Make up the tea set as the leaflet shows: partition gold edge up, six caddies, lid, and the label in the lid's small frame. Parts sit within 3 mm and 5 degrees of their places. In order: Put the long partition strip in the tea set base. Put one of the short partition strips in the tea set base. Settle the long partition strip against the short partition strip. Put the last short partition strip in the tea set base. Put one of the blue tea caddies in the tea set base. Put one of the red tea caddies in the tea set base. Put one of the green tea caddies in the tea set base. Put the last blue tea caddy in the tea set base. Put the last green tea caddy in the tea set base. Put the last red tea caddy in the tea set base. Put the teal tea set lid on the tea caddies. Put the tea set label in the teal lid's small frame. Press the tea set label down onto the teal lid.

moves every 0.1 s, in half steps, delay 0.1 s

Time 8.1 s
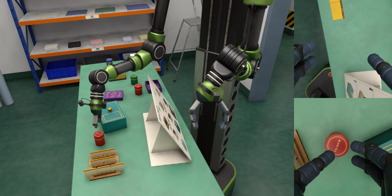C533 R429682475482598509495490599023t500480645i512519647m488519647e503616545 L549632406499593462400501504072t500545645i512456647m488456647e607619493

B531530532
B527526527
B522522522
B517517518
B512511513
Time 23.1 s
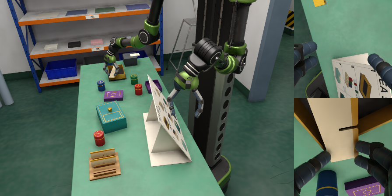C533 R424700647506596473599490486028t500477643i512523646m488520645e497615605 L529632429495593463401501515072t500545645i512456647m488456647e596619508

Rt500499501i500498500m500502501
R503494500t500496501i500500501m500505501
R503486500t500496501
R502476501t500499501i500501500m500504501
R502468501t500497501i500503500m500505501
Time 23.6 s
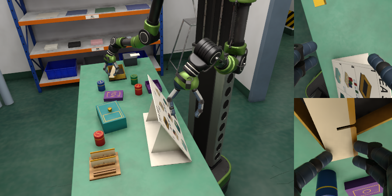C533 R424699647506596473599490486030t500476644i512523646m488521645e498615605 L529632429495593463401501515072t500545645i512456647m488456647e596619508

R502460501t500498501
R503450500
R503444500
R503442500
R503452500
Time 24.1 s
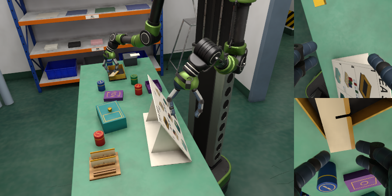C533 R424691648506596473599490486036t500473645i512526647m488526646e500616603 L529632429495593462401501515072t500545645i512456647m488456647e596619508

hold
R503486500
hold
hold
hold
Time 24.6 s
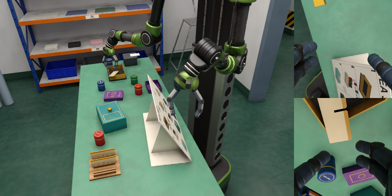C533 R424685647506596473599490486036t500473645i512526647m488526646e501616602 L529632429495593463401501515072t500545645i512456647m488456647e596619508

R498494476512478501500t500505500i500495500m500495500
R495492454523456502500
R493490432532438504500t500505500i500495500
R494490428536434505500t500502500i500498500m500499500
R495488426535432506500t500504499i500497499m500497499
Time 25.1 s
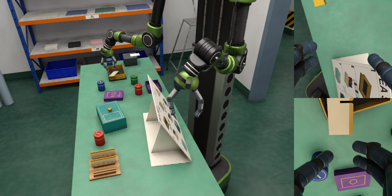C533 R423685642509598484600491504027t500478645i512521646m488521646e502617598 L529632429495593462401501515072t500545645i512456647m488456647e596619508

R494488428536432509500t500502500i500497500m500497500
R495488429536432509500t500503499i500497500m500498500
R496490428534432511500t500508497i500494498m500494498
R496490428534432511500t500502500i500499500m500499500
R496492428534432511500t500504499i500497499m500497499
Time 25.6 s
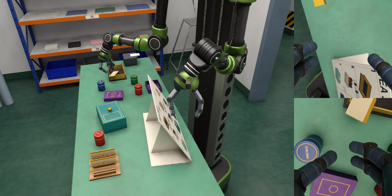C533 R421683628505599515587489548018t500483644i512517646m488518646e511619589 L529632428495593463401501515072t500545645i512456647m488456647e596619508

R495490429533432512500t500496502i500502501m500502501
R497492430533432512500i500502501
R498492432532432514500
R498492432532432514500m500501501
R498490432532432517500
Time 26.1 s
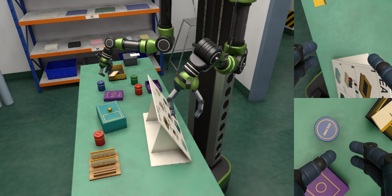C533 R419681614484592536556478580019t500482645i512517646m488518646e521620585 L529632428495593463401501515072t500545645i512456647m488456647e596619508

R497492430532432517500
R496492432531432518500
R497492433531432518500
R496492435530432520500
R499492434530432520500
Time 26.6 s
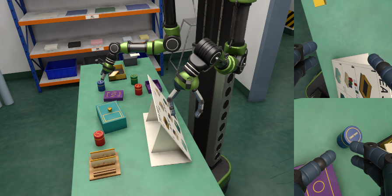C533 R417679598452577541513460591020t500481645i512518646m488518647e531619584 L529632428495593463401501515072t500545645i512456647m488456647e596619508

R498494436527432520500
R498492436529432521500
R498492436528432523500
R495492436528432523500
R495494436528432523500
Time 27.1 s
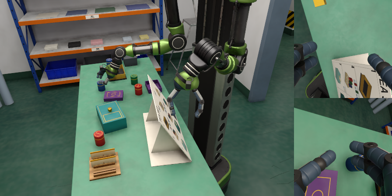C533 R416677584425560526479441578020t500481645i512518646m488518647e538617586 L529632428495593463401501515072t500545645i512456647m488456647e596619508

R495494436527432525500
R496494438527432525500
R495492439525432526500
R494492438525432526500
R492492440524432528500
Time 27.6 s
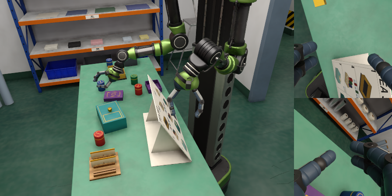C533 R414675570410544495460423549020t500481645i512518646m488518647e540617587 L529632428495593463401501515072t500545645i512456647m488456647e596619508

R492492440523432527500
R493492445521438525500
R496494462514456518500
hold
hold
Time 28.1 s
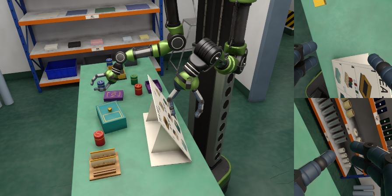C533 R412674559412532465459411521020t500481645i512518646m488518647e537618586 L529632428495593463401501515072t500545645i512456647m488456647e596619508

hold
hold
hold
B494496495
B483488486
B471480475
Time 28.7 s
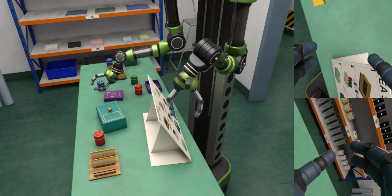C533 R412674561413532463460410518020t500481645i512518646m488518647e537618587 L528633429495593463401501516072t500545645i512456647m488456647e596619508

B462474467
B454469461
B449466457
B448466456
B451468458
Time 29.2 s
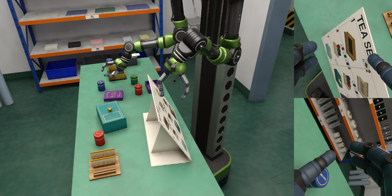C533 R422674610408531475463410524020t500481645i512518646m488518647e548618615 L519632464490592463404501529072t500545645i512456647m488456647e597619530

B456471462
B464476468
R500498493 B474482477
B486490488
hold
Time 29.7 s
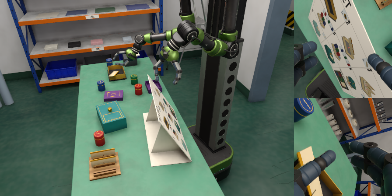C533 R436673649406531485466410528020t500481645i512518646m488518647e562618642 L516631494485592465408501540072t500545645i512456647m488456647e600619551

R496502492503500500500
hold
hold
R504498505
hold
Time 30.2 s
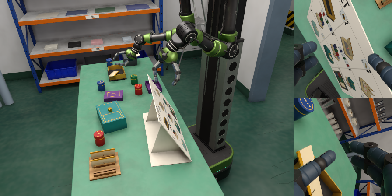C533 R435674648406532486466410527020t500481645i512518646m488518647e563618643 L515632492486593465408501540072t500545645i512456647m488456647e600619552

hold
hold
hold
hold
hold
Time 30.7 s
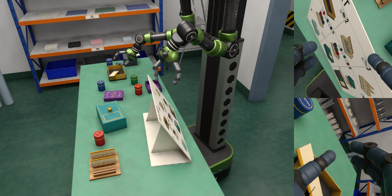C533 R435674649406531486466410527020t500481645i512518646m488518647e563618643 L515632493485593465408501540072t500545645i512456647m488456647e600619552

hold
hold
R502526501
R501554498
R501578498
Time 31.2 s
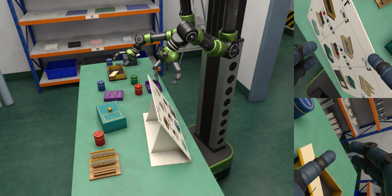C533 R435676649406531486466410528020t500481645i512518646m488518647e563618643 L515632493485593465408501540072t500545645i512456647m488456647e600619552

R501584498499500502500
R503578500
R503570500
R504562501
R502556501
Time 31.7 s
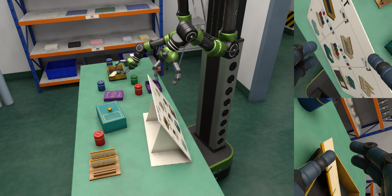C533 R435692648406530486467410528020t500481645i512518646m488518647e557619645 L515632493485593465408501540072t500545645i512456647m488456647e600619552

R499550502
R492542501
R484530501
R476518502
R472510501
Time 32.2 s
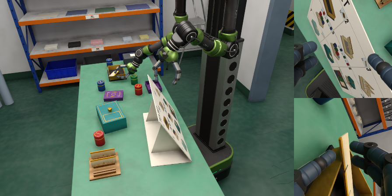C533 R433701648406530486467410528020t500481645i512518646m488518647e551619646 L515632493485593465408501540072t500545645i512456647m488456647e600619552

R472506501
R482504501
hold
hold
hold
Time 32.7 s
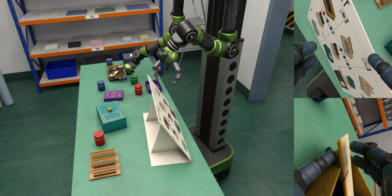C533 R429702648406531486467410528020t500481645i512518646m488518647e545620647 L515632493485593465408501540072t500545645i512456647m488456647e600619552

Rt500504500i500496500m500495500
Rt500505500i500495500
Rt500505500m500494500
Rt500505500i500495500m500494500
Rt500505500i500495500m500494500
Rt500505500i500495500m500494500
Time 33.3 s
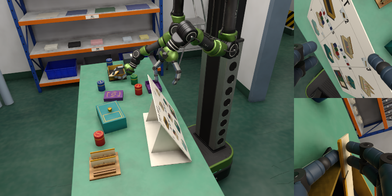C533 R429702648406531486466410528009t500487645i512513647m488512647e545620647 L515632493485593465408501540072t500545645i512456647m488456647e600619552

Rt500505500i500495500m500494500
Rt500500499i500495500m500499499
Rt500504498i500498499m500495498
Rt500511494i500493496m500490495
Rt500518491i500489494m500485493
